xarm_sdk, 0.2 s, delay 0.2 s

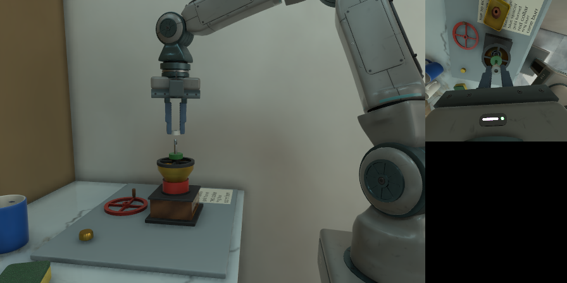R 510 -136 230, 1 0 -100, -91 -41 0, 20. Camera 258 504 316, 24 -96 -17, -97 -25 1
arm.set_servo_cartesian([510.0, -135.6, 229.8, -179.7, -0.2, -65.6])
arm.set_gripper_position(152)

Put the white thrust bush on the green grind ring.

arm.set_servo_cartesian([509.9, -135.9, 212.6, -179.8, -0.2, -65.6])
arm.set_gripper_position(0)
